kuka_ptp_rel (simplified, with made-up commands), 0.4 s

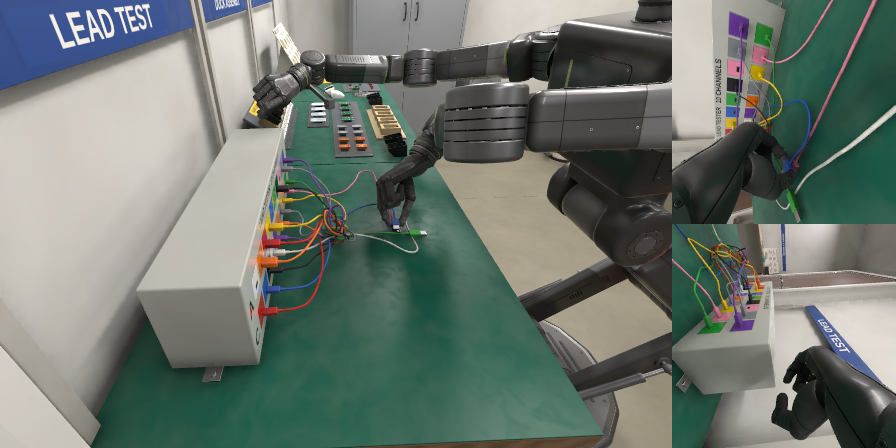R joints 81 41 -65 52 140 -47 -121, 736 -249 163, 78 27 -57, -4 93 38, 6, tips 17 32 106, 18 62 108, 6 43 74, -10 40 66, -21 39 59. L joints 95 -1 -109 102 53 -110 89, 429 11 18, 2 59 -81, -100 4 0, 2, tips 15 -34 124, 17 -59 125, 6 -43 65, -10 -41 57, -21 -41 52. Torso joints 221. Base. Camera 572 622 431, -2 -83 -56, -100 4 -2

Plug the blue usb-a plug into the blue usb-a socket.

R: PTP_REL {A1 0.07, A2 0.05, A3 -0.01, A4 0.08, A5 -0.02, A6 0.01, A7 0.08}
R: GRIP(6.1)
L: PTP_REL {A1 3.40, A2 -0.28, A3 0.00, A4 0.91, A5 3.35, A6 0.59, A7 0.52}
L: GRIP(0.0)
L: SET_middle({middle_x 0.0, middle_y -1.1, middle_z -1.5})
L: SET_ring({ring_x -0.7, ring_y -2.0, ring_z -1.6})
L: SET_little({little_x -0.1, little_y -0.4, little_z -0.9})
